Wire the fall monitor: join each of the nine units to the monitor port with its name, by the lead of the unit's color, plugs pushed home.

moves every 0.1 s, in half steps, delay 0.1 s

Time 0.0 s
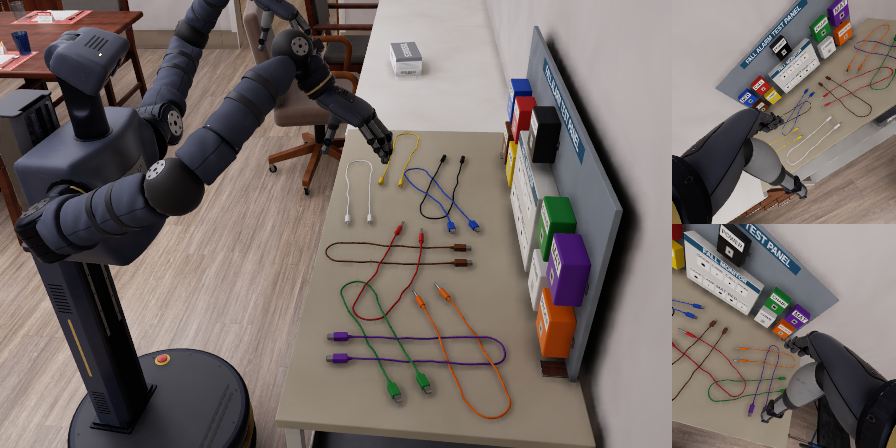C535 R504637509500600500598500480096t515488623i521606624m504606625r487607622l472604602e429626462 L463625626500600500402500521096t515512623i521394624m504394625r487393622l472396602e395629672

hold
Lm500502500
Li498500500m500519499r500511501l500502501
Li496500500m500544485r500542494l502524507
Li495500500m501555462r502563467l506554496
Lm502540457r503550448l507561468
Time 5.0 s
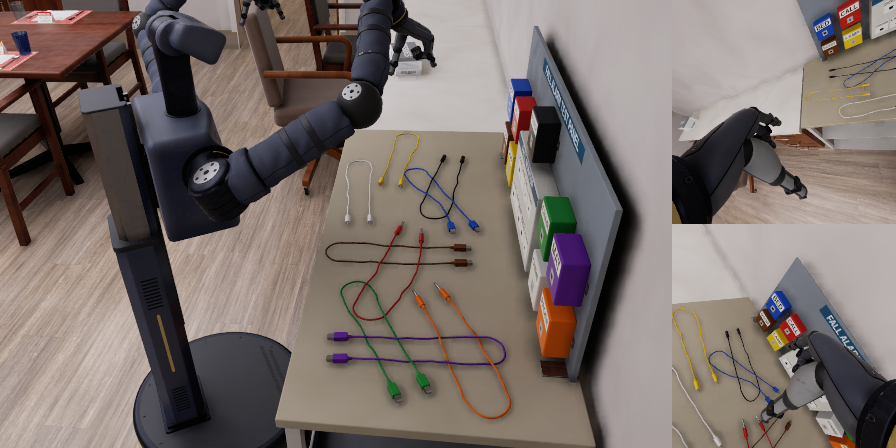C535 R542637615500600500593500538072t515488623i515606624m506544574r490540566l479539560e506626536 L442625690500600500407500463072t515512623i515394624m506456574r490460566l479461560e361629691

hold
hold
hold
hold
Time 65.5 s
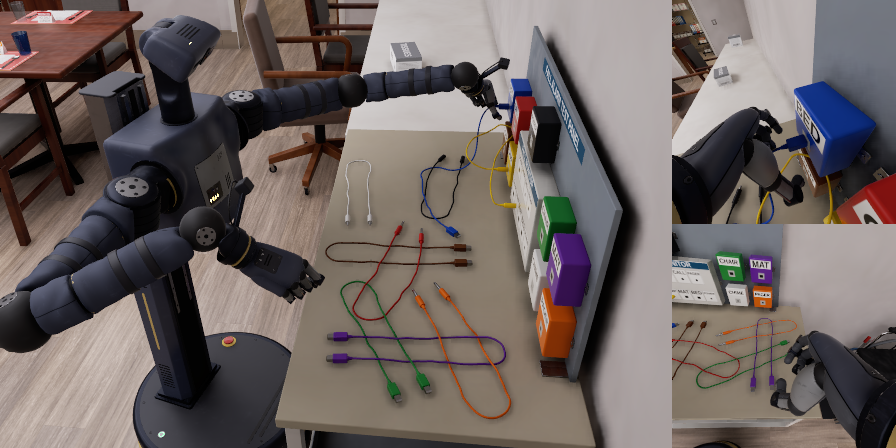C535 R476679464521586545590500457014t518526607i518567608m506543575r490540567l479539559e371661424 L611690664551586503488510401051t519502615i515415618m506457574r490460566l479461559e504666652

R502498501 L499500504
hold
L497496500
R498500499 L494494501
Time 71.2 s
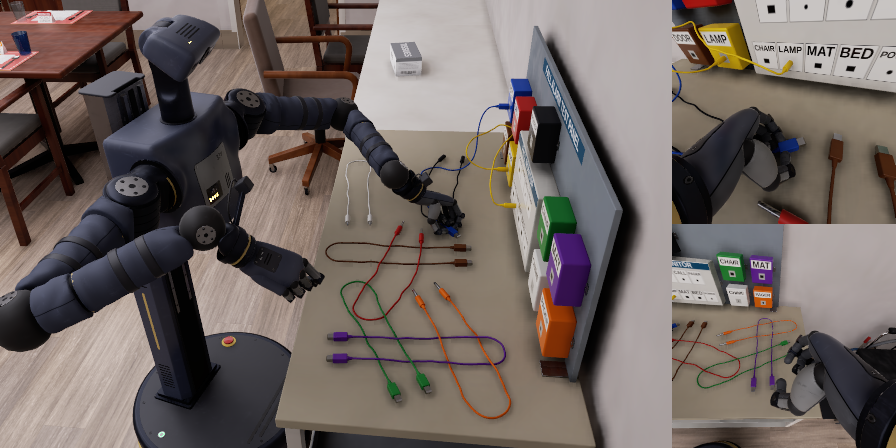C535 R476679465521587545590500457014t518526607i518567608m506543575r490540567l479539559e371661424 L566736575526586457415500447005t517468606i518440608m506457574r490460566l479461559e498685655

Lt505467475i508530473m500500497r500500497l500500497
Lt505467474i508531472m500500497r500500497
L500494500m500500497r500500497l501499498
L500488500m500500497r500500497l501499498
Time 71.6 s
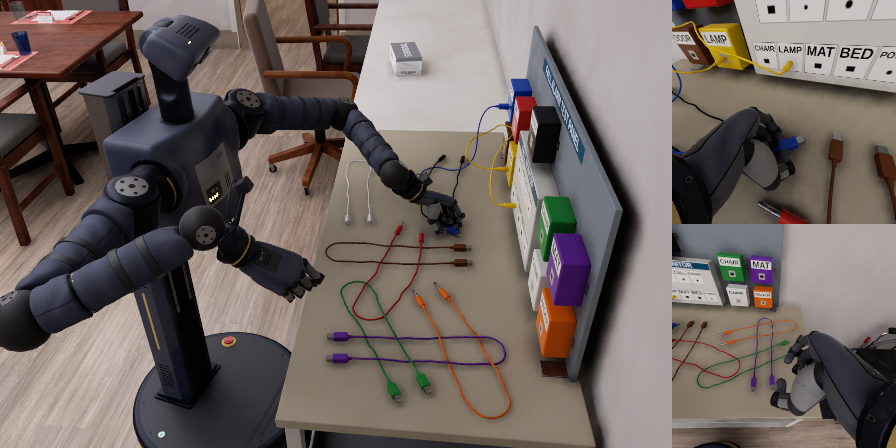C535 R476679464521587545590500457014t518526607i518567608m506543575r490540567l479539559e371661424 L566736575526587457415500447003t518465606i518438609m506457570r490460562l479461556e498685655

L500478500i508533471m500500497r500500497l500499498
L500468500
L500452500m500500497r500499497l500500498
L500440500
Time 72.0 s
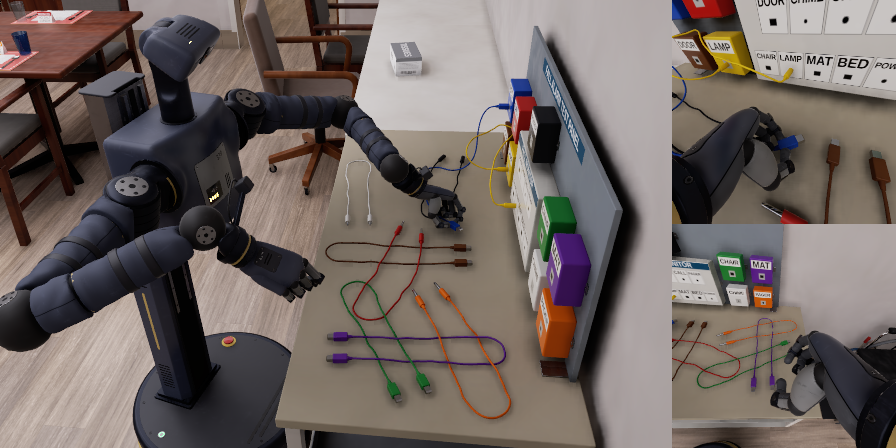C535 R476679465521587545590500457014t518526607i518567608m506543575r490540567l479539559e371661424 L566730575526587457415500447002t519464606i518437609m506457566r490460559l479460554e498684655

L500432500t504471475m500499497l500499498
L500432500
L499458502r499499499
hold
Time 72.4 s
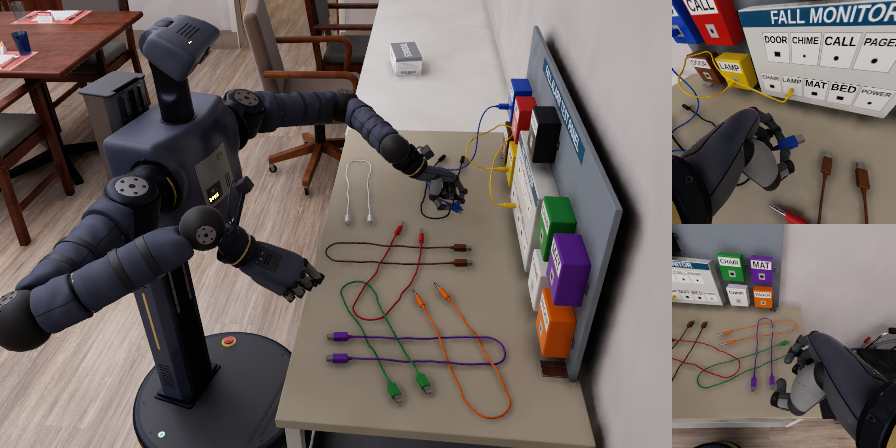C535 R476679464521587545590500457014t518526607i518567608m506543575r490540567l479539559e371661424 L566716575527586457415500447003t519464606i518437608m506456563r490459557l478459552e499679656

L500500500
hold
L500496500
L500474500e503482502
L500446500
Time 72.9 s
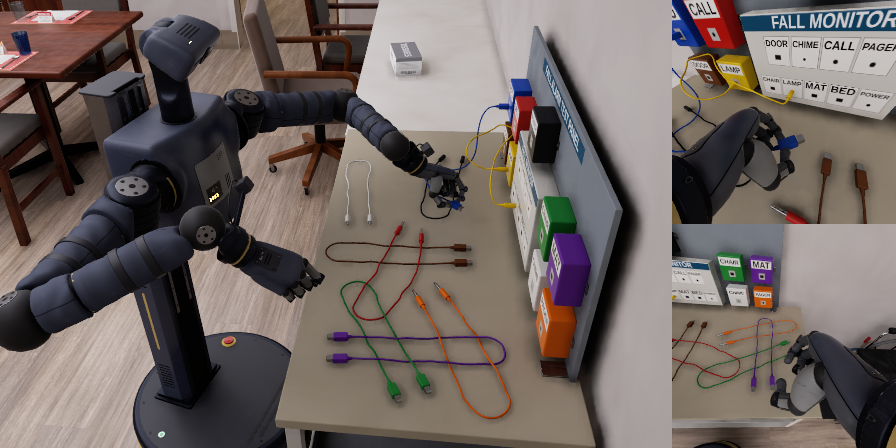C535 R476679465521587545590500457014t518526607i518567608m506543575r490540567l479539559e371661424 L566716575526587457415500447003t519464606i518437608m506456563r490458556l478459551e499679656

L500424500
L500410500
L500400500
L500394500
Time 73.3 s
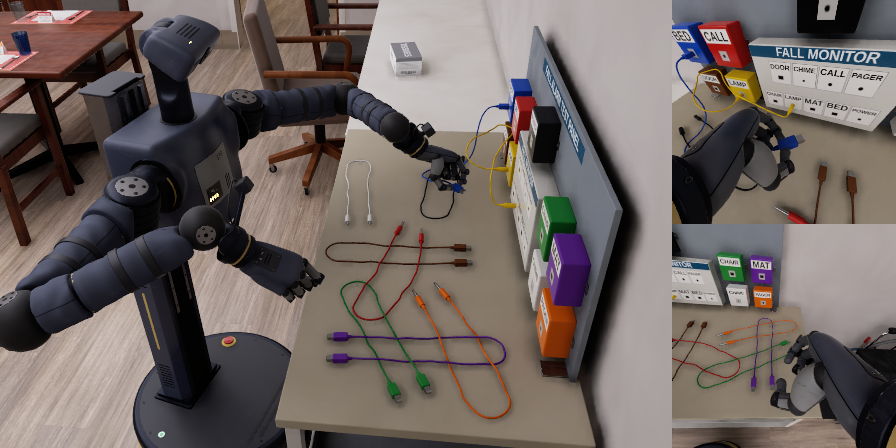C535 R476679465521587545590500457014t518526607i518567608m506543575r490540567l479539559e371661424 L566700575527586457415500447003t519464606i518437608m506456563r490458556l478459551e500673656

L500392500e515458484
L498392499e515456484
L498400499
L500416500
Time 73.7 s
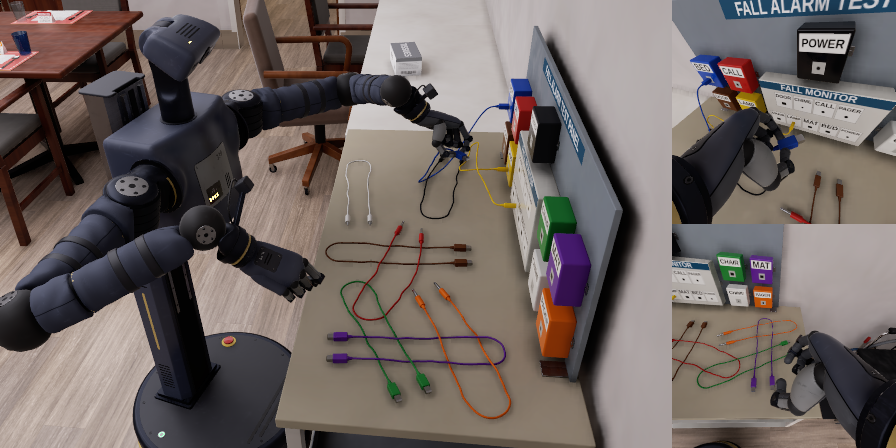C535 R476679465521587545590500457014t518526607i518567608m506543575r490540567l479539559e371661424 L566677575526586457415500447003t519464606i518437608m506456563r490458556l478459551e503665653

L500450500
L500484500
hold
hold
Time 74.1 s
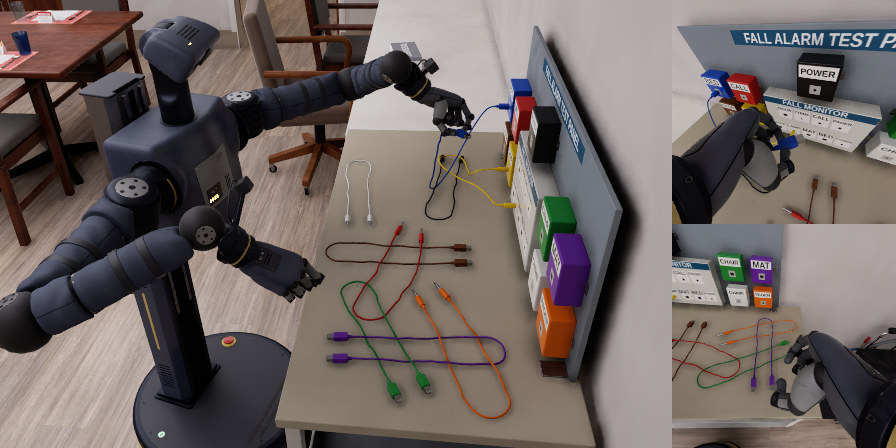C535 R476679464521587545590500457014t518526607i518567608m506543575r490540567l479539559e372662424 L566666575526587457415500447003t519464606i518437608m506456563r490458556l478459551e505660650

hold
hold
hold
B500500493
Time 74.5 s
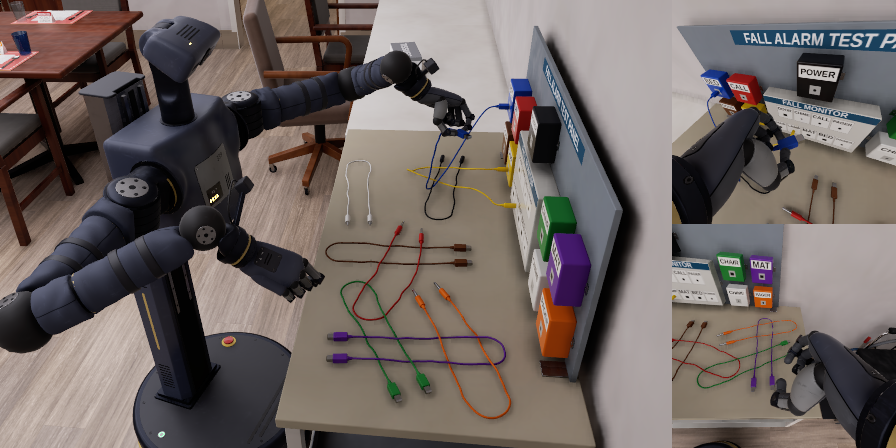C535 R476679464521587545590500457014t518526607i518567608m506543575r490540567l479539559e372662424 L566666575526587457415500447003t519464606i518437608m506456563r490458556l478459551e505660650

B500500478
R498500499 L500500497 B500500463
B500500459
B500500468
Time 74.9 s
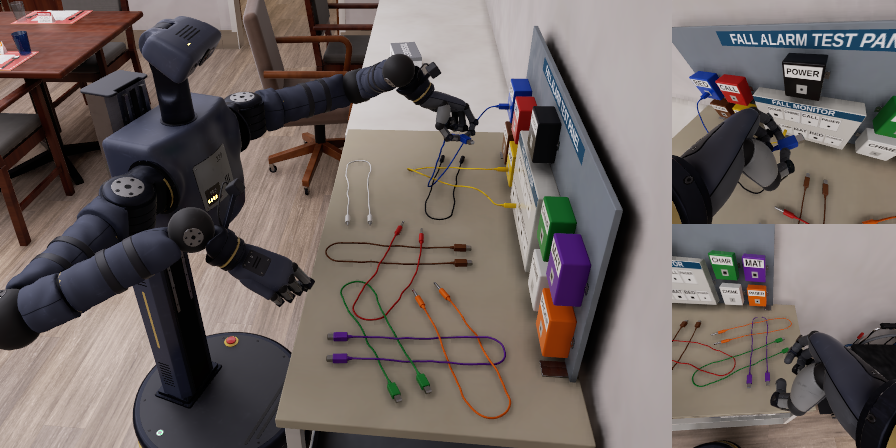C535 R471679460524587544588500452014t518526607i518567608m506543575r490540567l479539559e364662426 L566666566524586456412500452003t519464606i518437608m506456563r490458556l478459551e510660643

hold
L502500507
hold
R502500501
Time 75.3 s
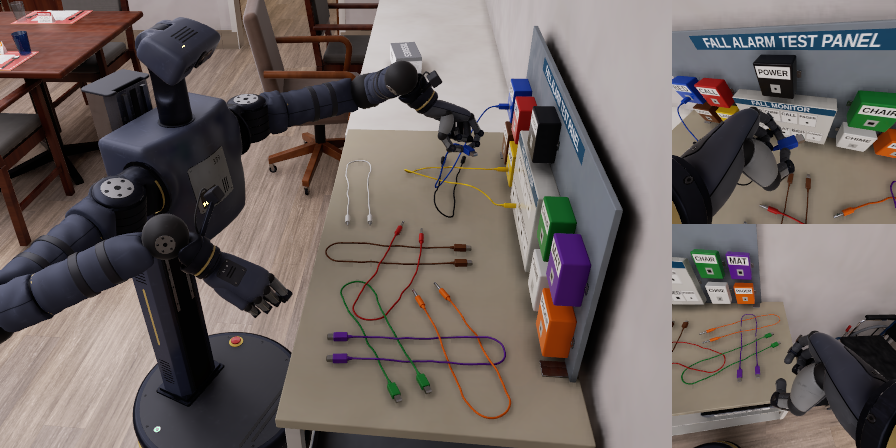C535 R464679456527586543585500447014t518526607i518567608m506543575r490540567l479539559e355662428 L566666555521587455410500457003t519464606i518437608m506456563r490458556l478459551e515660637

hold
hold
hold
L499504502500498500500
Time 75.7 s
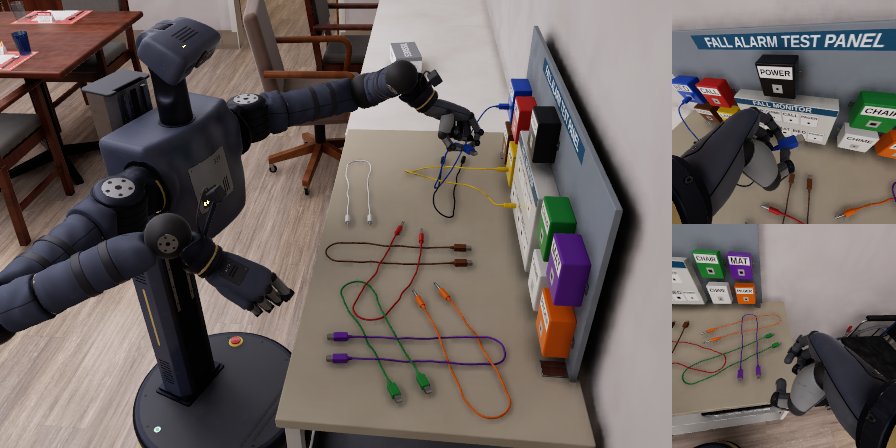C535 R464679456526586543585500447014t518526607i518567608m506543575r490540567l479539559e356662428 L566666556521587455410500457003t519464606i518437608m506456563r490458556l478459551e514660637

L493526502500486500500
L490552503501474498500
L497576500502462497500
L511590498502454497500
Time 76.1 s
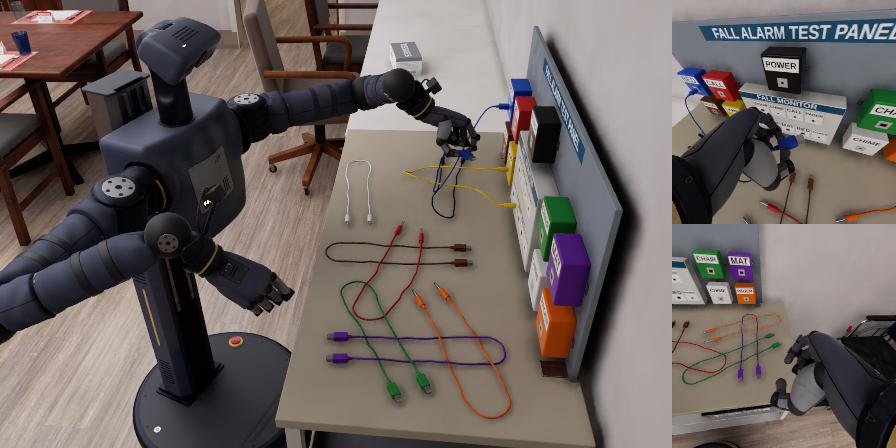C535 R465679456526587543585500447014t518526607i518567608m506543575r490540567l479539559e356662428 L565671557526586457414500448003t519464606i518437608m506456563r490458556l478459551e515663636

L526594495502450497500
L540592493502450497500e517530438
L548588489504448498500e516526425
L554584488504448498500
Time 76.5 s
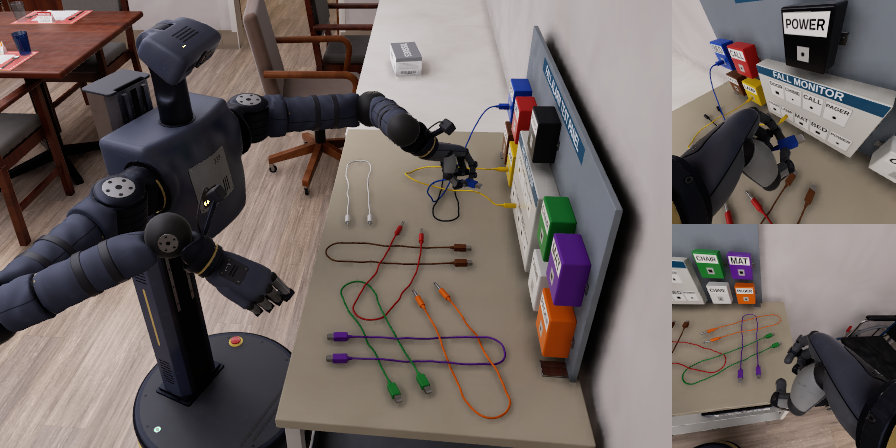C535 R465679456526587543585500447014t518526607i518567608m506543575r490540567l479539559e356662428 L571691556541586471438503422003t519464606i518437608m506456563r490458556l478459551e518670626

L554582488504450498500
L553580489504454498500
L547570490502464497500
L540560493501476498500
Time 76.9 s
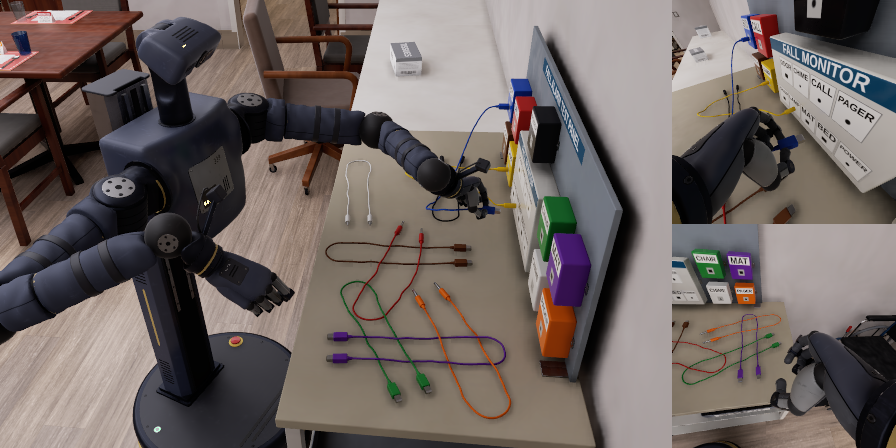C535 R465679456526587543585500447014t518526607i518567608m506543575r490540567l479539559e356662428 L583709554550586491471506404003t519464606i518437608m506456563r490458556l478459551e520677607

L534550495500488500500
L528540496
L520524497
L511512498
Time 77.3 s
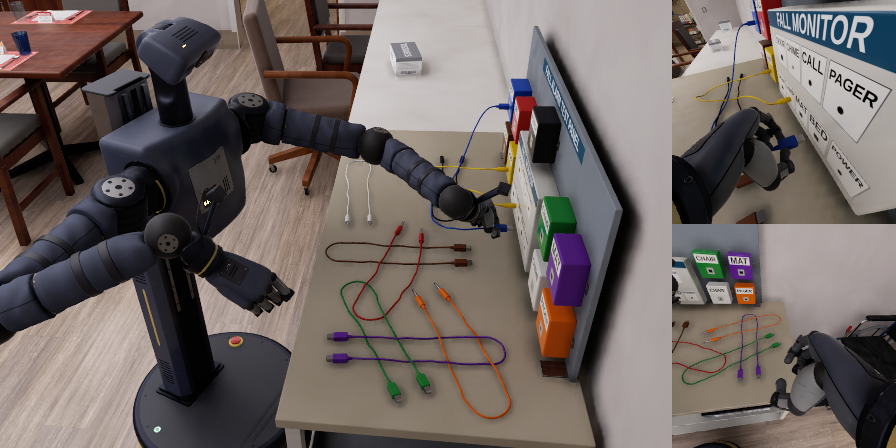C535 R465679456526587543585500447014t518526607i518567608m506543575r490540567l479539559e356662428 L591721553551586497483507402003t519464606i518437608m506456563r490458556l478459551e519681596

L504504501
L500502500
hold
hold
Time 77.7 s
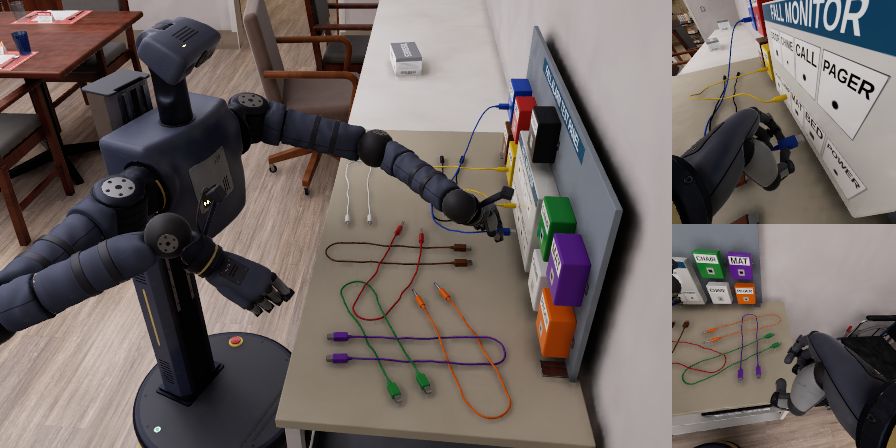C535 R465679456526587543585500447014t518526607i518567608m506543575r490540567l479539559e356662428 L592723553551586497482507402003t519464606i518437608m506456563r490458556l478459551e518682595

hold
L507500498500498500500
L514500495500498503500
L514498495t504471476i509534470m500499500r500499499
L511498498
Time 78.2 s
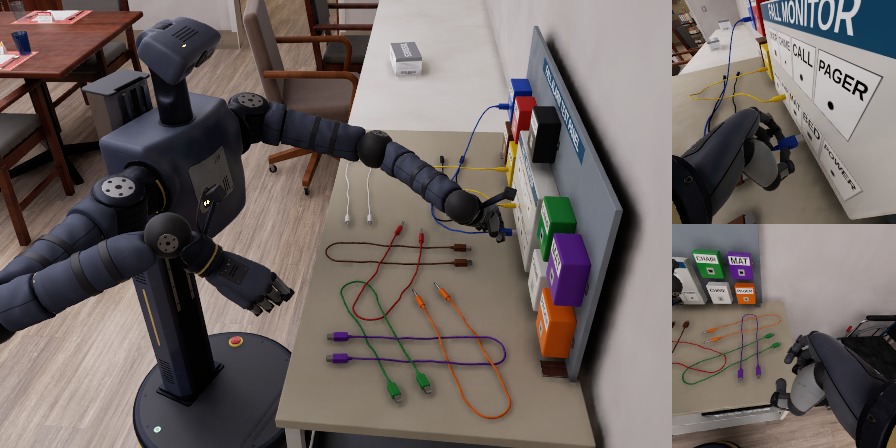C535 R465679456526587543585500447014t518526607i518567608m506543575r490540567l479539559e356662428 L594723553550587498483507402003t519464606i518437608m506456563r490458556l478459551e518681593

L508498499
L508498499
L507500498
L506500499
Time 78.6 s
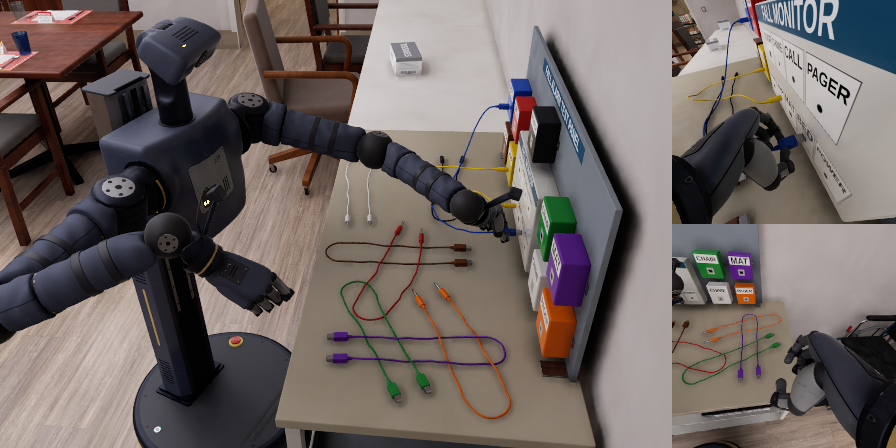C535 R465679456526587543585500447014t518526607i518567608m506543575r490540567l479539559e356662428 L596723552550587498483507402003t519464606i518437608m506455563r490457556l478458551e518681591

L507500500
L507500500
hold
hold
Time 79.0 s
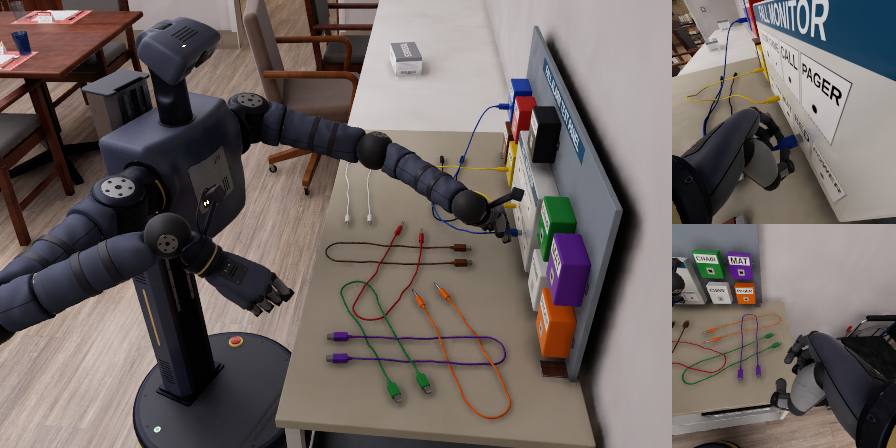C535 R464679456526587543585500447014t518526607i518567608m506543575r490540567l479539559e356662428 L597723552550587497483507402003t519464606i518437608m506455563r490457556l478458551e518681590

hold
L507500500
L512500501
L513500500
